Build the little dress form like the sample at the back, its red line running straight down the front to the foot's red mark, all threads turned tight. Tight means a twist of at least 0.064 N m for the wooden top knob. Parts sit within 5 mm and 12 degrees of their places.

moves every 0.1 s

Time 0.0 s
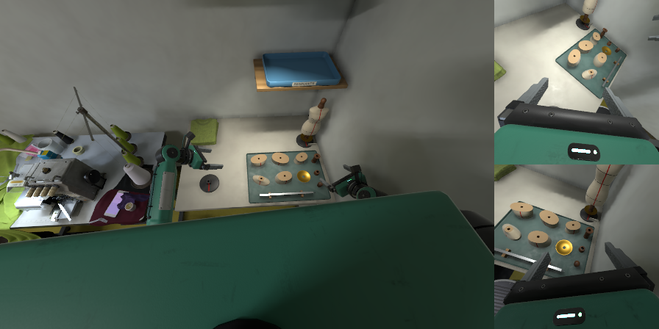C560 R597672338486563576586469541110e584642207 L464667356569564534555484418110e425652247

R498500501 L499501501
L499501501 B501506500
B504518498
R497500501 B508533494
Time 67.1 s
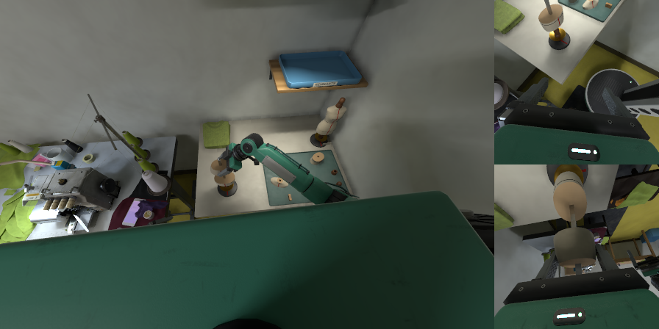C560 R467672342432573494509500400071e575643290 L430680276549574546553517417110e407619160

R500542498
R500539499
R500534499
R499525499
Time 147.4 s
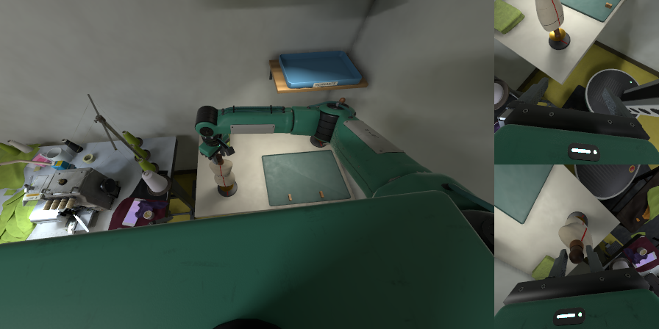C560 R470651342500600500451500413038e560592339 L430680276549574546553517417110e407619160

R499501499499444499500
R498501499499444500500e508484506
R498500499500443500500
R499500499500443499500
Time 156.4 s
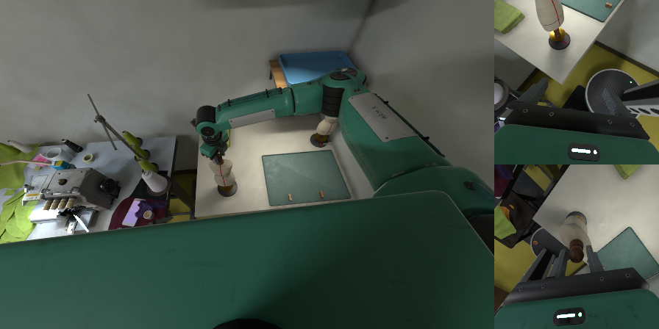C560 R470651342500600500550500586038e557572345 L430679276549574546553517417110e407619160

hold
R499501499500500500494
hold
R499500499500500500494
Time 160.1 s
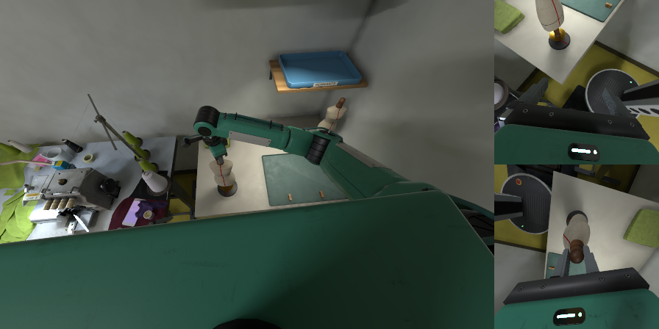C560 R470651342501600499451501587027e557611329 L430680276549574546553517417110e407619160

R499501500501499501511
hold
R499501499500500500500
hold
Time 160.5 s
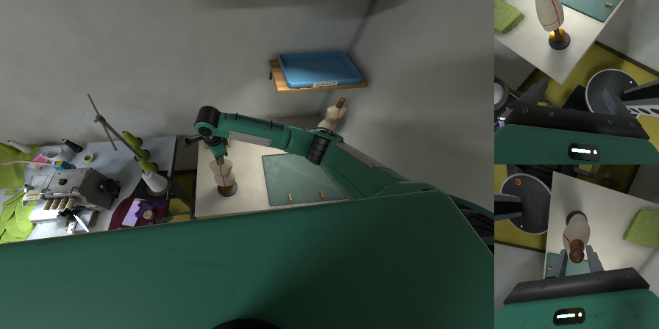C560 R470651342500600500450500587038e558611329 L430680276549574546553517417110e407619160

R498500498500496500500
R498500499500476500500
R499501499500454500500
R500501499500445499500e514479513
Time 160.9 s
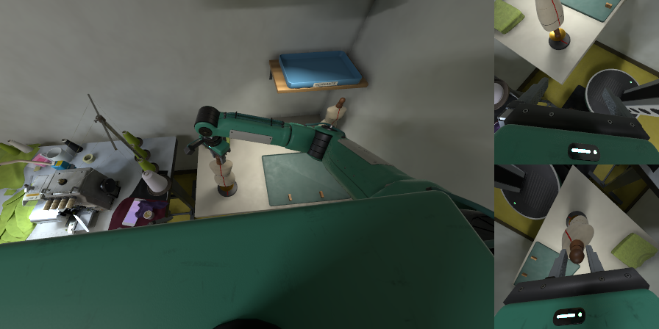C560 R470651342500600500416500555038e559608331 L430680276549574546553517417110e407619160

R499500499500444499500
R498500499499443500500
R499501499499443500500e512481509
R499500499500444499500
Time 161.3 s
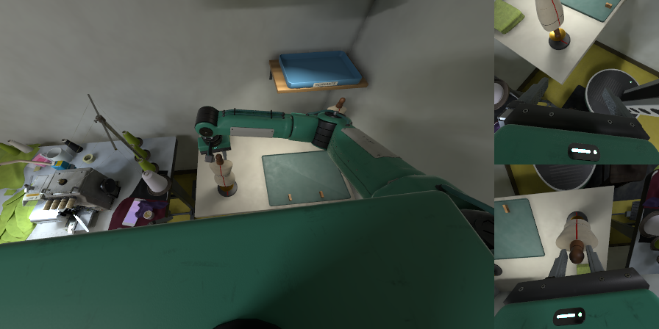C560 R470651342500600500404500471038e560599336 L430680276549574546553517417110e407619160

R499500499500444499500
R499501499499444500500
R499501499499443500500e510481508
R499500499500443499500
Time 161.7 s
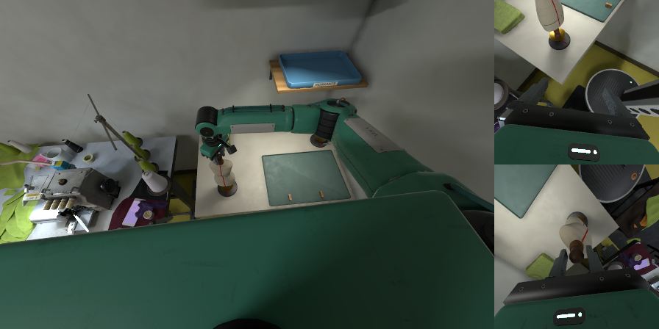C560 R470651342500600500460500408038e560591339 L430680276549574546553517417110e407619160

R499500499500443499500
R498501499499443499500
R499501499499443500500
R499500499499443500500e509484505
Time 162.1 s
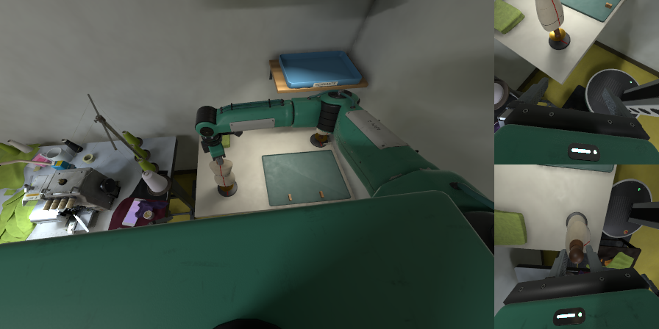C560 R470651342500600500545500411038e559585342 L430680276549574546553517417110e407619160

R499500499500443499500
R499500499500444500500
R499501499499443500500
R499500499500442500500e507487503
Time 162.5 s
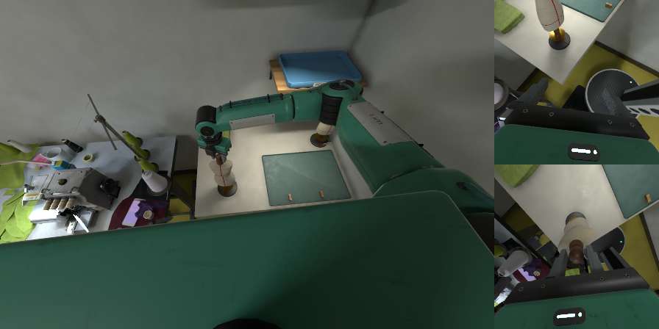C560 R470651342500600500597500478038e559579343 L430679276549574546553517417110e407619160

R499501499500443500500
R499500499500444499500
R499501499500444499500
R498500499499442500500e507486503
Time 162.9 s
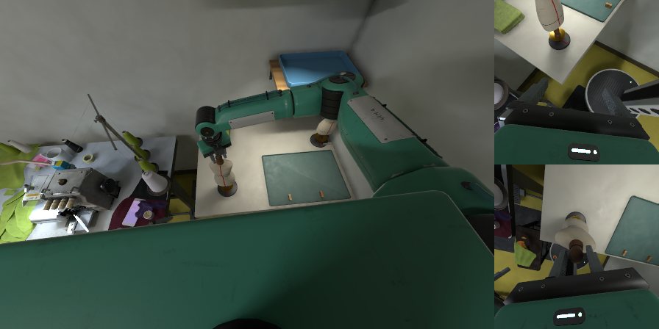C560 R470651342500600500580500560038e558574344 L430679276549574546553517417110e407619160

R498500499499447500500
R499500499500468500500
R499501498500489500500
R499501499
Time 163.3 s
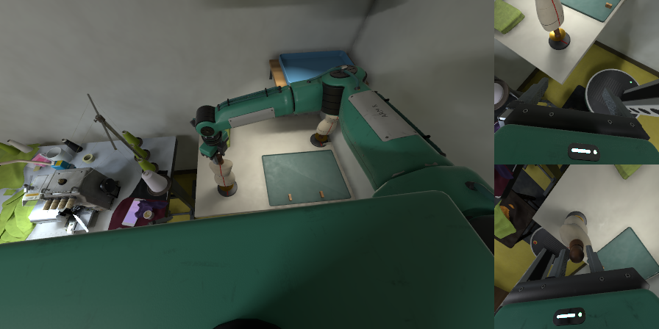C560 R470650342500600500550500587038e557571345 L430679276549574546553517417110e407619160

hold
R499501499500501500494
hold
R499501499500500500494
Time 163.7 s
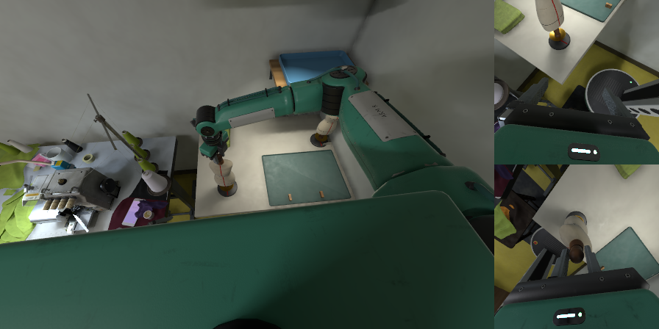C560 R470651342500600500550500586027e557571345 L430679276549574546553517417110e407619160

hold
R499500499500500500494
hold
R499500499501504500500
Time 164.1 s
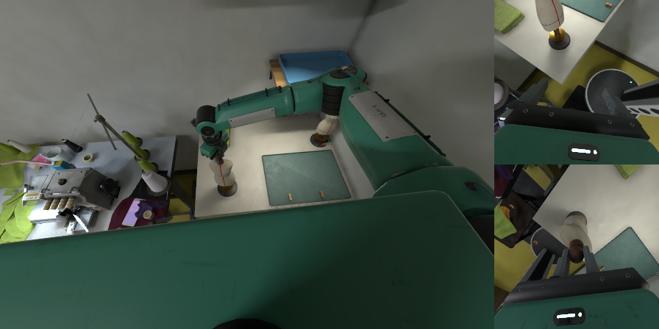C560 R470651342500600499550501587027e557571345 L430679276549574546553517417110e407619160

R499501499501522500500
R499501499500542500500
R499501499500551500500
R499501499501552500500e510507498
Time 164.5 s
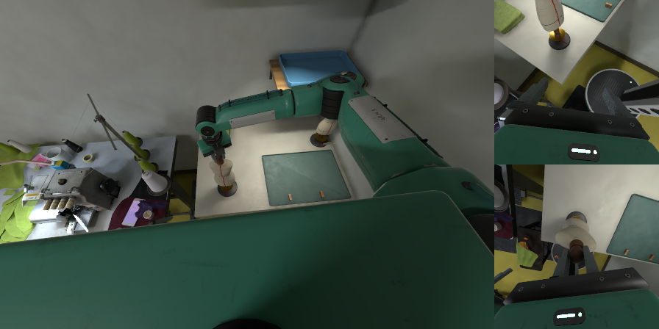C560 R470651342500600500592501540027e558574344 L430679276549574546553517417110e407619160

R499501499501553500500
R499501499501552500500
R499501499500552500500
R499501499500552500500e511508498
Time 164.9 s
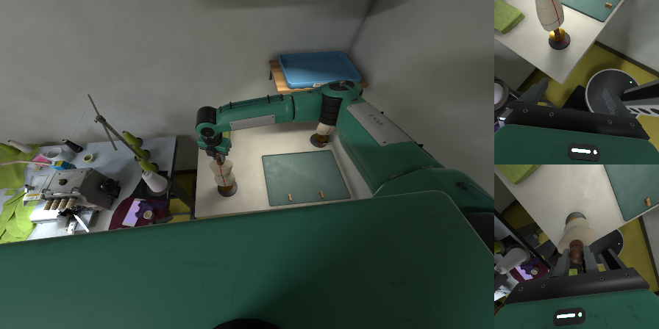C560 R470651342500600500592500462027e559579343 L430680276549574546553517417110e407619160

R499501499500553500500
R498501499501553500500
R498500499501553500500
R499501499501552500500
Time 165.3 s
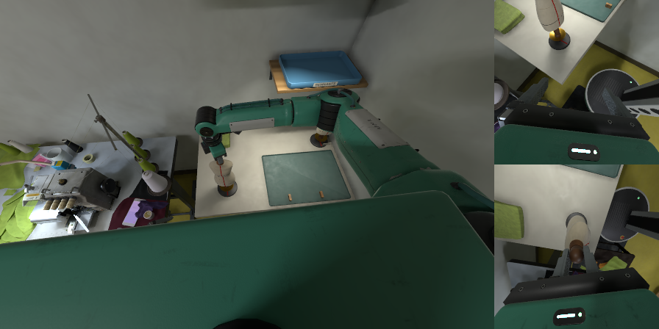C560 R470651342500600500536500407027e559584342 L430680276549574546553517417110e407619160

R499501499501552501500e512512496
R499501499501552500500
R499501499501553500500
R499501499501553500500e511513495
